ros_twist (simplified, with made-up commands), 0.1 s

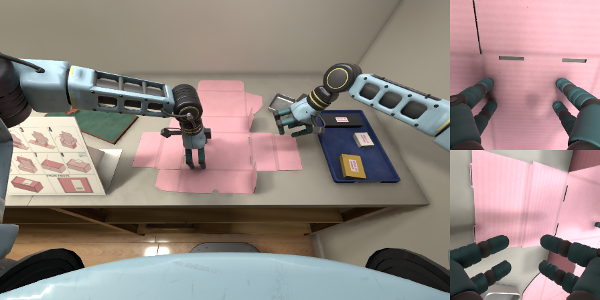R 490 -195 56, -4 41 -91, -11 91 41, 34, tips 19 -25 109, 19 25 110, -19 25 110, -19 -25 110. L 433 87 16, 0 -1 -100, 100 0 0, 81, tips 19 49 131, 19 -49 131, -19 -49 131, -19 49 131. Base. Head 0 58. Camera 120 -1 535, 53 0 -85, 0 -100 0

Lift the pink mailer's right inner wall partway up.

right_twist: {linear: {x: -0.089, y: -0.133, z: -0.105}, angular: {x: -0.01, y: -0.02, z: 0.14}}
right_gripper: {position: 0.034}
right_thumb: {thumb_x: 0.000, thumb_y: 0.000, thumb_z: 0.000}
right_index: {index_x: 0.000, index_y: 0.000, index_z: 0.000}
right_middle: {middle_x: 0.000, middle_y: 0.000, middle_z: 0.000}
right_ring: {ring_x: 0.000, ring_y: 0.000, ring_z: 0.000}
left_twist: {linear: {x: 0.000, y: 0.000, z: 0.000}, angular: {x: 0.00, y: 0.00, z: 0.00}}
left_gripper: {position: 0.081}
left_thumb: {thumb_x: -0.010, thumb_y: 0.002, thumb_z: 0.003}
left_index: {index_x: 0.000, index_y: 0.000, index_z: 0.000}
left_middle: {middle_x: 0.000, middle_y: 0.000, middle_z: 0.000}
left_ring: {ring_x: 0.000, ring_y: 0.000, ring_z: 0.000}
cmd_vel: {linear: {x: 0.000, y: 0.000}, angular: {z: 0.00}}
head: {pan: 0.00, tilt: 0.00}
